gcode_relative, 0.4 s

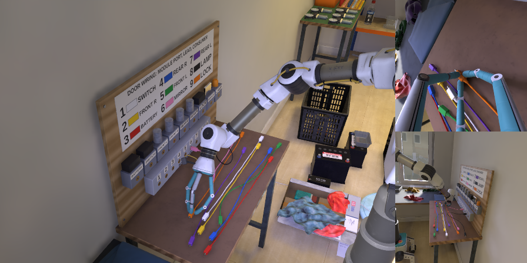R 615 15 15, 3 67 -74, -3 -74 -67, 10, tips 0 -9 199, 10 5 199, -12 6 198. Base. Camera 269 869 1025, 29 -76 -58, -93 -36 0

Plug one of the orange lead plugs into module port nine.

G91 G1 X1.6 Y-20.4 Z69.0 A0.7 B0.0 C-7.5 S4.6
M100 (thumb) 0.0 2.3 -1.7
M100 (index) -7.2 -3.6 -3.6
M100 (middle) 6.8 -3.7 -3.4
